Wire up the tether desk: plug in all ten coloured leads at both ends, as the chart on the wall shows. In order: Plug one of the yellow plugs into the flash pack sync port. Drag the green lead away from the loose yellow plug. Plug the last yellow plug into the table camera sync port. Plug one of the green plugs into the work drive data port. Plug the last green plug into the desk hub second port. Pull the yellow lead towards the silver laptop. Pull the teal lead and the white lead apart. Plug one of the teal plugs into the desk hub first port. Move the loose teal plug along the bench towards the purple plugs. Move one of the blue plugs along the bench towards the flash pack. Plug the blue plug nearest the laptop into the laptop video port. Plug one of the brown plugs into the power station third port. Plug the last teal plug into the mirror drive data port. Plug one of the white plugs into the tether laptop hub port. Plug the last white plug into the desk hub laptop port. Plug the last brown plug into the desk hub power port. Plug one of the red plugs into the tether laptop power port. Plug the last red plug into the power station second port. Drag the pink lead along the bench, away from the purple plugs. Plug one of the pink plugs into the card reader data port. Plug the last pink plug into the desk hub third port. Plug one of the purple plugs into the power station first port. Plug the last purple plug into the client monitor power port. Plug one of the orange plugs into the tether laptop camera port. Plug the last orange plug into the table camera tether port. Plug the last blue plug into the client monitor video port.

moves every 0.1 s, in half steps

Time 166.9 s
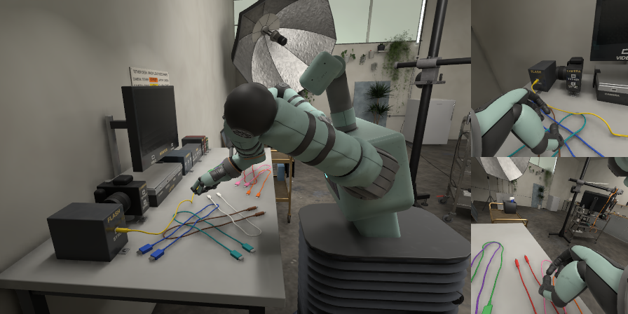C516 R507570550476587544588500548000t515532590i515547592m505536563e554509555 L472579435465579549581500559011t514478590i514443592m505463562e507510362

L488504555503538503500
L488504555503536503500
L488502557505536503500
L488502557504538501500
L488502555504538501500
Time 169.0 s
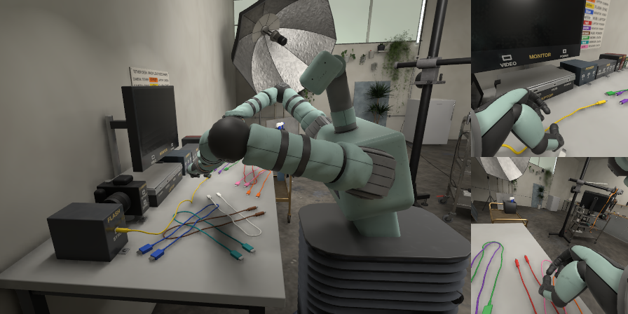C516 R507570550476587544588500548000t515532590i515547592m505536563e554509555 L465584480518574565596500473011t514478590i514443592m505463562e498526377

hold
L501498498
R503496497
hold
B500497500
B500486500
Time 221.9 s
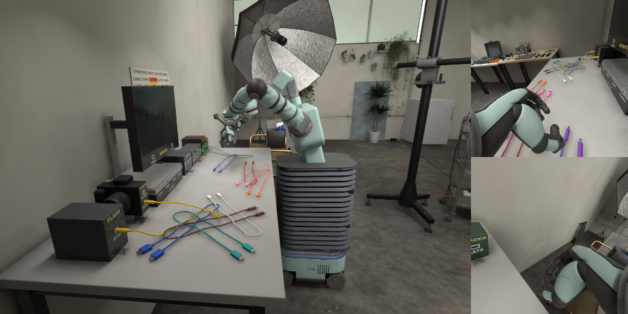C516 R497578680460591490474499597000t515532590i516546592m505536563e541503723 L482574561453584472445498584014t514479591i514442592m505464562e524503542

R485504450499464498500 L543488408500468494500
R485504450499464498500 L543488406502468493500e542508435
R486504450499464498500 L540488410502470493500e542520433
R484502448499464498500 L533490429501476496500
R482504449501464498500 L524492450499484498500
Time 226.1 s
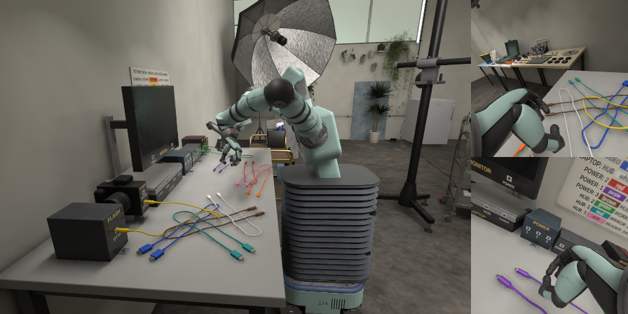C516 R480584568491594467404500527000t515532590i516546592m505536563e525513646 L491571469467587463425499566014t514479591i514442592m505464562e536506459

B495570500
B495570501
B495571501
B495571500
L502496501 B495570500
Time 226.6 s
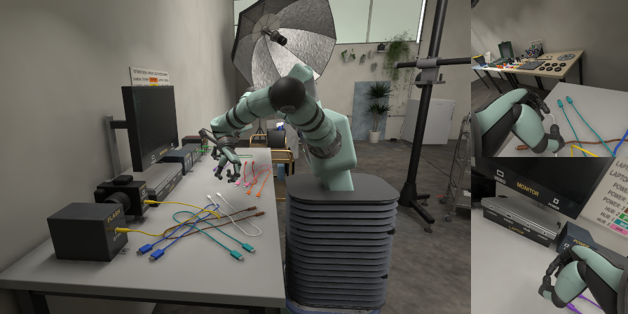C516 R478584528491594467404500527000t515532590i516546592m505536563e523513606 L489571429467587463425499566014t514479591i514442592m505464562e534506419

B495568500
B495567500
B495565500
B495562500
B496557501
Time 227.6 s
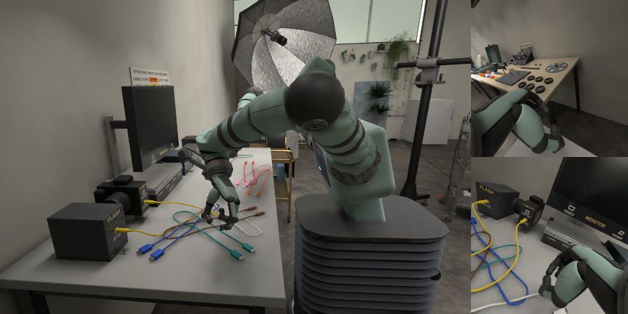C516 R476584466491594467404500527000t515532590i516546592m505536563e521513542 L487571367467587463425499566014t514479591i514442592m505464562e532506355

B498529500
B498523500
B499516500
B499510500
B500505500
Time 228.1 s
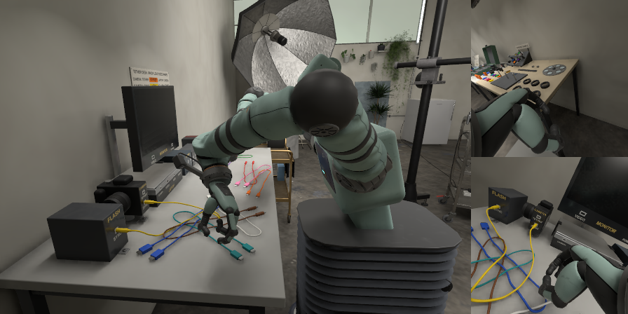C516 R476584456491594467404500527000t515532590i516546592m505536563e521513531 L487571357467587463425499566014t514479591i514442592m505464562e532506344

hold
hold
hold
hold
R485496498
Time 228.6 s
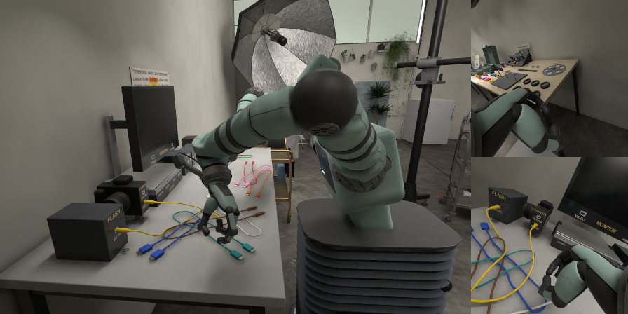C516 R475584456491594467404500527000t515532590i516546592m505536563e520513530 L487571357467587463425499566014t514479591i514442592m505464562e532506343

R464498495
R443502495
R428506493
R426520493
R436536494501502502500
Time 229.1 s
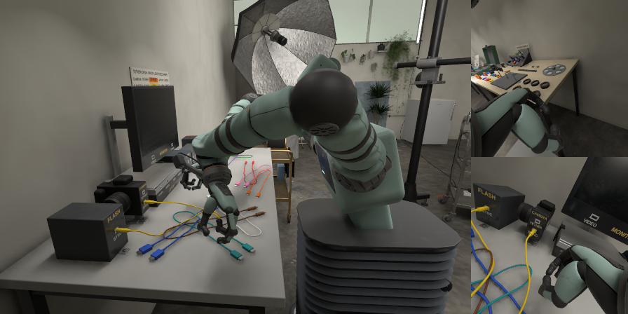C516 R457588454491594467404501527000t515532590i516546592m505536563e516519526 L487571357467587463425499566014t514479591i514442592m505464562e532506344

R455538495
R475530499
R487518499
R494508502
R501502502
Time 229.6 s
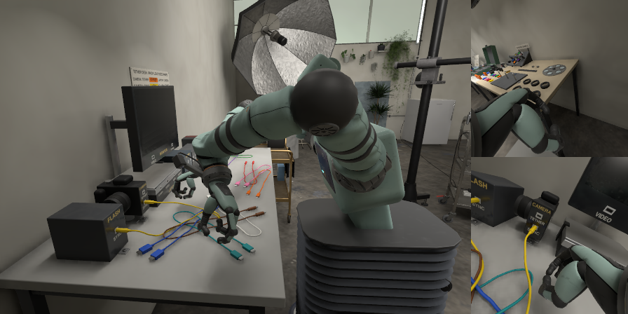C516 R451595453491594468404500528000t515532590i516546592m505536563e513526522 L487571357467587463425499566014t514479591i514442592m505464562e532506343

R502500501
hold
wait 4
R502496499
hold
hold
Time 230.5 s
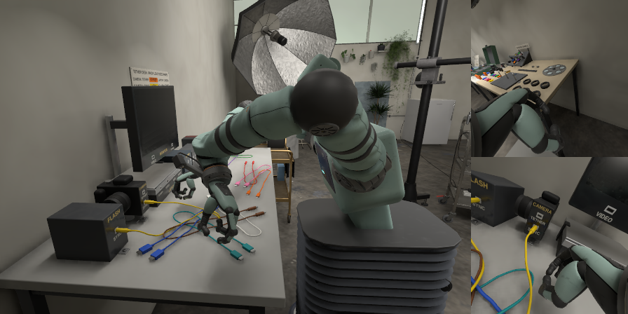C516 R451595453490594468404500528000t515532590i516546592m505536563e513526522 L487571357467587463425499566014t514479591i514442592m505464562e532506343

hold
R502506501
R502516501
R502524499
R501530498
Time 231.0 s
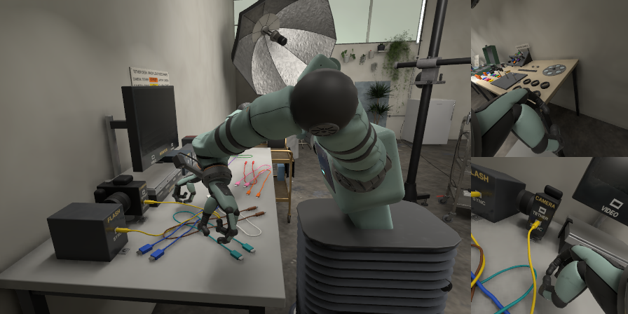C516 R451600453491594468404500528000t515532590i516546592m505536563e512528521 L487571357467587463425499566014t514479591i514442592m505464562e532506343

R499526490
R501520481
R501510473498500501500
R502502468
R501498473
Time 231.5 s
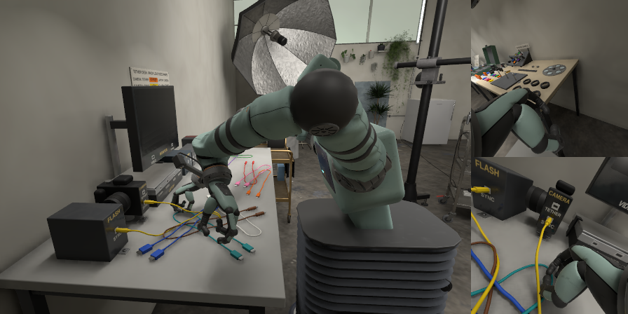C516 R451604446491594467404500528000t515532590i516546592m505536563e510533515 L487571357467587463425499566014t514479591i514442592m505464562e532506343

R503498479
R503504487
R500508494
R501508498
R503504503
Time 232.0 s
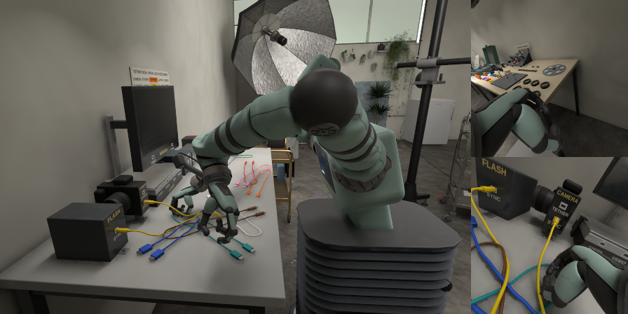C516 R450606443491594467404500528000t515532590i516546592m505536563e509535512 L487571357467587463425499566014t514479591i514442592m505464562e532506343

R501500512
R499498521
R496498532
R493498541
R494498545
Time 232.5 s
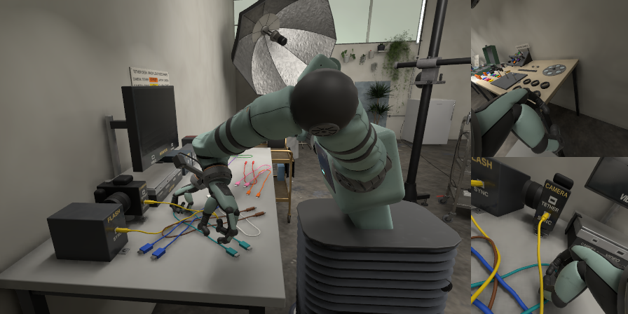C516 R449606450490594467404500528000t515532590i516546592m505536563e510535517 L487571357467587463425499566014t514479591i514442592m505464562e532506343

R495496545i499501500
R495496545
R498498546
R500498546
R502496545
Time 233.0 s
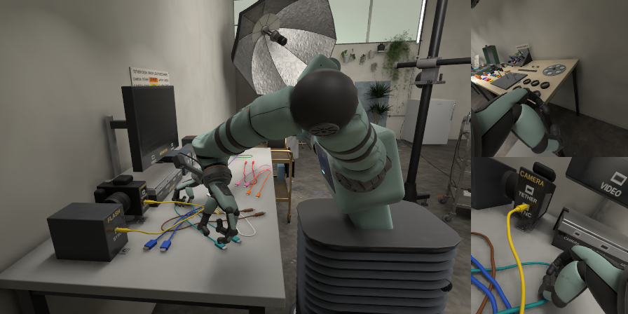C516 R448606463490594467404500528000t515532590i515547591m505536563e512534527 L487571357467587463425499566014t514479591i514442592m505464562e532506343

R504498545
R502498545
R504498545
R504498545
R504498545t499501500
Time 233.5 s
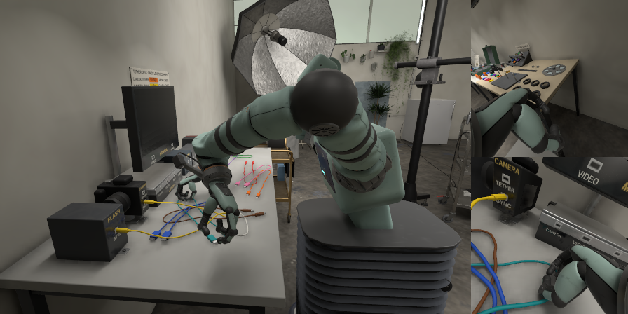C516 R448606475490594467404500528000t515532590i515547592m505536563e515533536 L487571357467587463425499566014t514479591i514442592m505464562e532506343

R503498543
R505498534
R504498524
R502498514
Rt499499501
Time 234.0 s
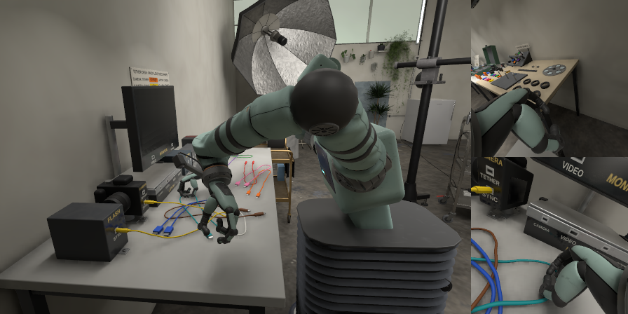C516 R449607481490594467404500528000t515533590i515547592m505536563e518533542 L487571357467587463425499566014t514479591i514442592m505464562e532506343

Ri500500501
hold
L503496505t500498500i500503500
L506500523502496499500t500496500i500505500
L508504544503494497500i501505500
R502498501 L512506569507488494500t500497500i501505500
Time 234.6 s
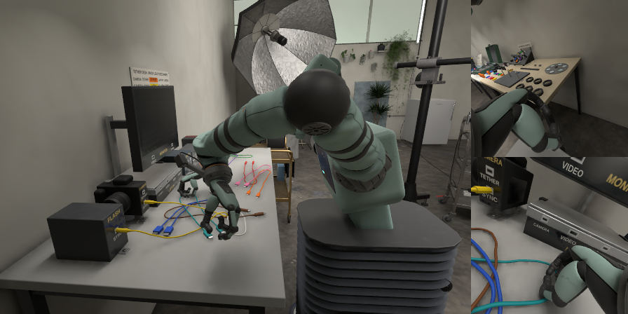C516 R449606481490594467404500528000t514533591i516547592m505536563e518533542 L488572362468587463423499564009t514476591i515446592m505464562e529506346

Rt500498501 L516510589511484493500t500498500i501505500
Ri500501500 L518512597512482492500t500498500i500505500
L518512599512482492500t500498500i500504500
L518512599512482492500t500497500
L518512599514482492500t500497500
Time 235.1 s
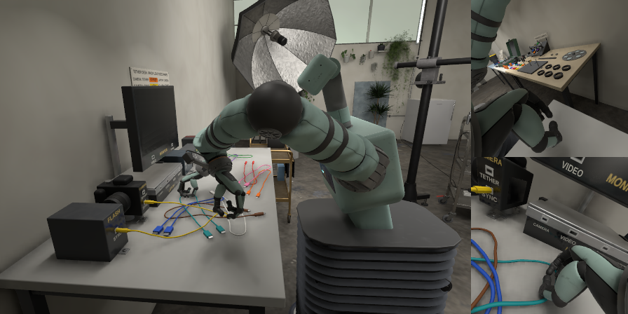C516 R449606482490594467404500528000t515532591i516547592m505536563e518533542 L493576388480592467414499550002t514473591i515452592m506464562e515510359

Rt499498500i499500499 L518512597514480492500t500496500
L518512597515480494500t500500499i500501499
L518512597515482494500t501497498i501504498m500500499
L520512596513482494500t500498500i500501500m499500500
L520514596514482496500t500498499i500502499
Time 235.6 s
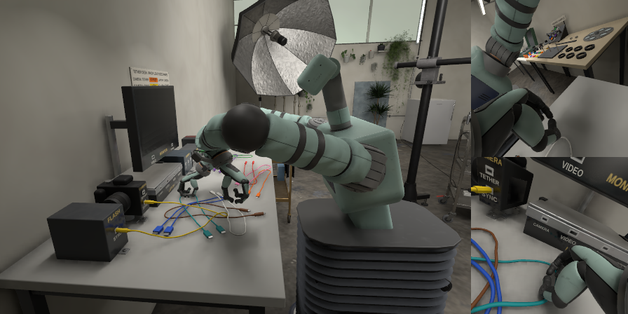C516 R449606482490594467404500528000t514531590i516547591m505536563e518533542 L498580415491597475406500534000t515469590i516455591m505464562e504520372

L517518593515482496500t501495498i501505498m500500498
Rt500502499i500498499m500500499 L515534579515482496500t500499501i500499501m501500500
Rm500500497 L512550559514482498500m500500501
L506548523510488499500i499497501
Ri500499500m500500497 L500538494
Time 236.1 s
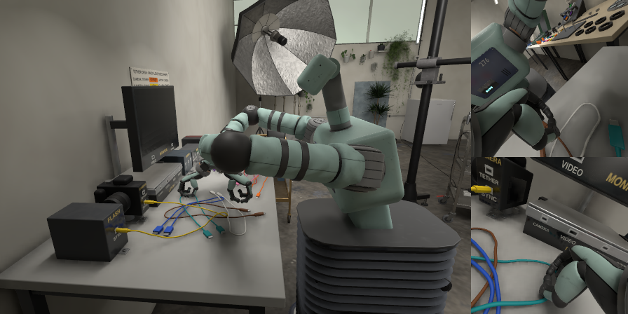C516 R449607482490594467404500528000t514533589i516545590m506537560e518533542 L501591434497599485402500520000t515468591i516454592m505464562e498534380

Rm500500497 L500524485
L502512491
Rt500501500 L501504496
L501500498
hold
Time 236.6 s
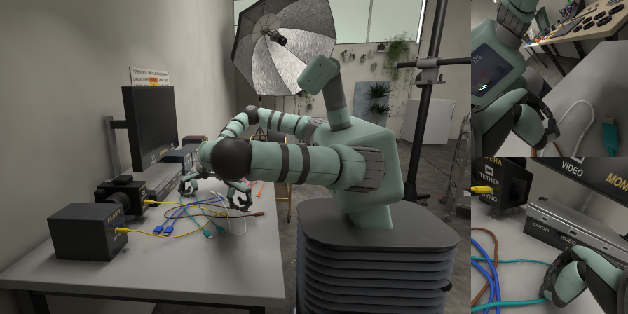C516 R449607482490594467404500528000t514533589i516545590m506537557e518533542 L501595432497599486402500520000t515468591i515453592m505464563e498536378

L502498499
hold
Ri500500501m500500501
Rt500500501i500501501
Rm500500502
hold
Rm500500502
L504498499
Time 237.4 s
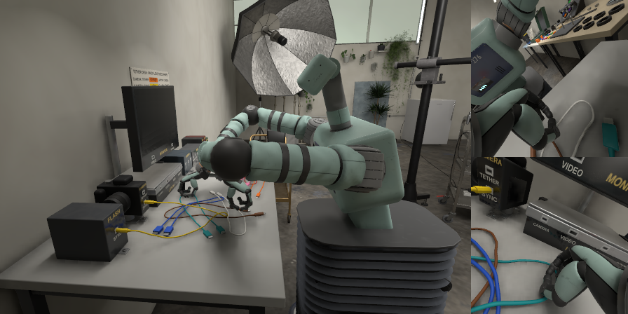C516 R449606482490594467404500528000t515534590i516546591m506536559e518533542 L501595432497599486402500520000t515468591i515453592m505464563e498536378

L503500497
hold
hold
hold
Rm500500501 L498512486502498499500
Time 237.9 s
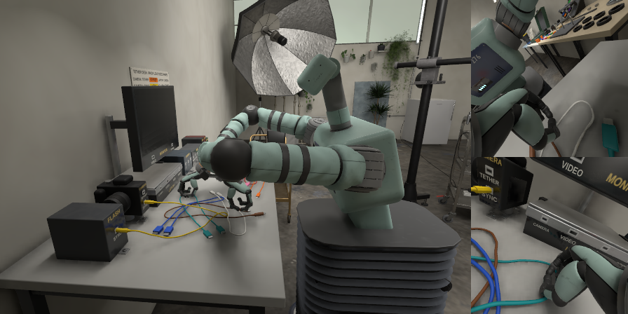C516 R449606482490594467404500528000t515534590i516546591m506536560e518533542 L501596431497599486402500520000t515468591i515453592m505464563e498536377

L496528470
L494534464
L495532466
L499526480
L502520493
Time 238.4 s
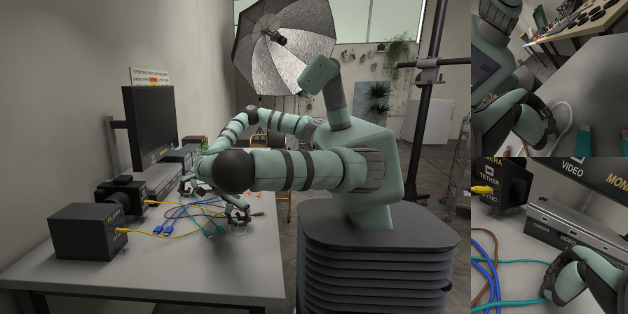C516 R449606482490594467404500528000t515534590i516546591m506536561e518533542 L499605423498599487402500519000t515468591i515453592m505464563e499540371

L502512499
L502506501
hold
hold
Lt500501500
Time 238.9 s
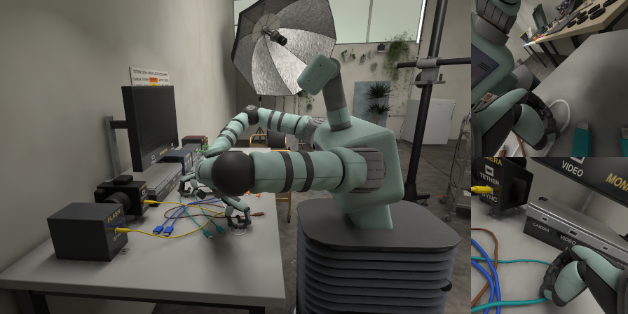C516 R449606482490594467404500528000t515534590i516546591m506536561e518533542 L499606424498599487402500519000t515468591i516453592m505464563e499542371

L503498495
L504498484
L507498473i500499500
L510498462
L510498454
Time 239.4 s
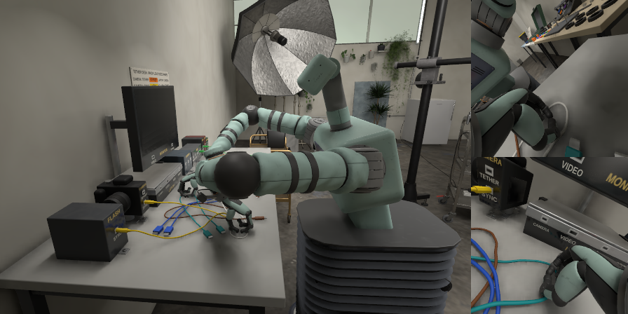C516 R449606482490594467404500528000t515534590i516546591m506536561e518533542 L500606417497599487402500519000t515468591i516453591m505464563e501541366

L510498452
L512498453
L513498455
L511498456i500500501
L510500454
